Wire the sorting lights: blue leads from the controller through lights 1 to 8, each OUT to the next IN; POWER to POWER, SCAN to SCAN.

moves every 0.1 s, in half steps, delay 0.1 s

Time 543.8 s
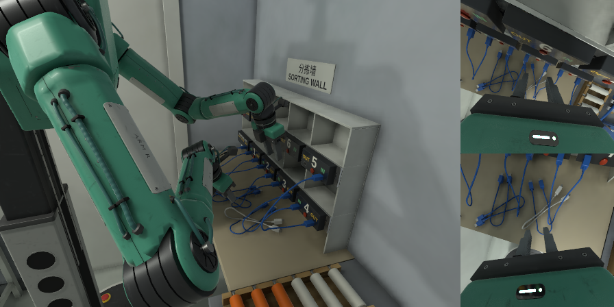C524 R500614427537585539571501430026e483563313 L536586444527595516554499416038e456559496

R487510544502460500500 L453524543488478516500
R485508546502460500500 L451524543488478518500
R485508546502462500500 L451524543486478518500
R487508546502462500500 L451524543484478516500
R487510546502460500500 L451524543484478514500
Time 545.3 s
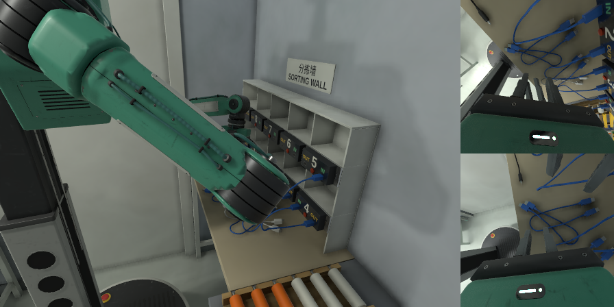C524 R491623463482582555595501530026e510549344 L501605477490596475592500461038e423567529

R487510544500460500500 L455524539480478506500
R487510542502460500500 L455524539478478506500
R487512542502460500500 L455522539478478506500
R487514540502460500500 L457522537480478506500
R487518538500460500500 L459520533480480504500
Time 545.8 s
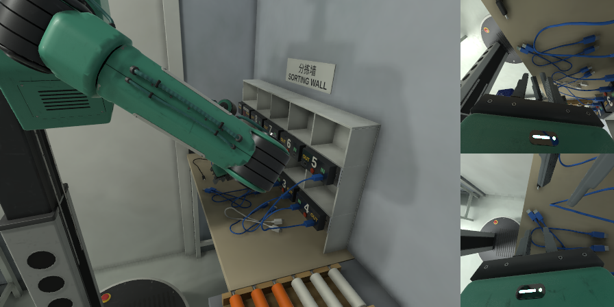C524 R488626474464581546578500562026e512548362 L490612487491589455598500480038e405570534

R489528532500464500500 L459520533480480502500
R491536526500470500500 L463520533480480502500
R494536512502482500500 L470514523484484502500
R498530502502492500500 L480508514490490500500
R502518496 L490504504496496500500
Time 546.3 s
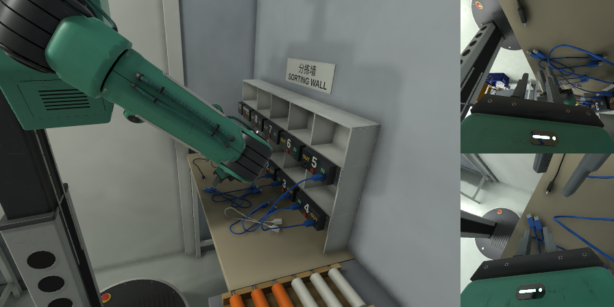C524 R486635480454581537563500578026e506553374 L482616495497581441600500495038e391571536

R500508496
L498498498
L498498500500500500500
hold
R498498498
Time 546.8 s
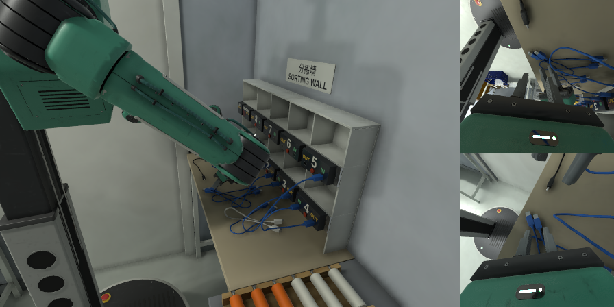C524 R486636480454581537563500578026e506553374 L481617496497580440600500496038e390570536

hold
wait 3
R500498496 L500498496
hold
L500498496
hold
